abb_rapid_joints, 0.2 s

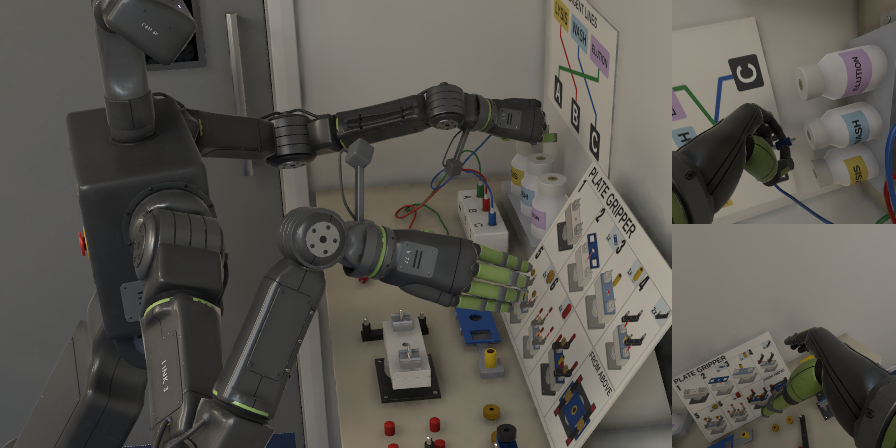R joints -21 61 68 139 -109 79 -89, 371 -393 345, 67 51 -54, 63 -77 5, 96, tips 15 -12 123, 21 106 124, 4 106 125, -13 107 122, -28 104 102. L joints 64 24 -49 69 13 -51 -23, 757 239 193, 62 60 -50, -71 70 -5, 1, tips 18 -35 106, 18 -57 108, 7 -45 62, -10 -43 56, -22 -42 51. Torso joints 443. Base. Camera -58 -1398 967, 22 86 -46, 96 -28 -6
T_ROB_R: MoveAbsJ [-21.3,61.2,68.2,139.1,-108.9,79.2,-89.4], vmax, fine, tool0;
T_ROB_R: g_MoveTo 96.0;
T_ROB_R: Set_thumb [14.9,-12.0,123.1];
T_ROB_R: Set_index [21.1,105.6,124.2];
T_ROB_R: Set_middle [3.9,106.3,125.3];
T_ROB_R: Set_ring [-12.5,106.7,121.6];
T_ROB_R: Set_little [-28.2,104.3,102.2];
T_ROB_L: MoveAbsJ [64.5,24.3,-49.3,69.1,13.0,-51.1,-23.2], vmax, fine, tool0;
T_ROB_L: g_MoveTo 1.3;
T_ROB_L: Set_thumb [17.7,-34.8,106.2];
T_ROB_L: Set_index [18.5,-57.3,107.8];
T_ROB_L: Set_middle [6.8,-44.8,62.1];
T_ROB_L: Set_ring [-10.4,-42.8,55.9];
T_ROB_L: Set_little [-22.0,-41.9,50.8];
Set_torso [442.9];
Set_base [0.0,0.0,0.0];

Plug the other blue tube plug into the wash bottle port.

T_ROB_R: MoveAbsJ [-21.3,61.1,68.3,139.2,-108.8,79.2,-89.5], vmax, fine, tool0;
T_ROB_L: MoveAbsJ [64.0,23.1,-51.6,64.6,6.0,-44.2,-24.0], vmax, fine, tool0;
T_ROB_L: g_MoveTo 0.0;
T_ROB_L: Set_thumb [18.9,-46.1,100.3];
T_ROB_L: Set_index [20.8,-45.5,101.3];
T_ROB_L: Set_middle [6.8,-44.8,62.6];
T_ROB_L: Set_ring [-10.6,-42.9,55.9];
T_ROB_L: Set_little [-21.4,-41.2,51.3];
Set_base [0.1,0.2,0.0];
